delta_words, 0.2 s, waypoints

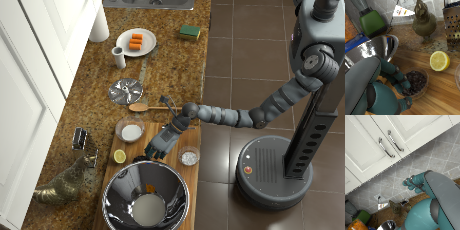R 219 681 1015, -39 23 -89, -92 -13 37, 96, tips 15 -12 123, 21 106 124, 4 106 125, -13 107 122, -28 104 102. L -128 1169 653, -38 93 -4, 59 28 76, 13, tips 15 -33 125, 24 -61 125, 6 -61 125, -10 -40 66, -22 -39 60. Camera 2169, -4 82 57, 100 4 0

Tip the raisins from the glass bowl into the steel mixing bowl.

R left 1 tipaway 0 L left 10 down 24 tipaway 0t501500500i500500500m500500500r500501500l500500500
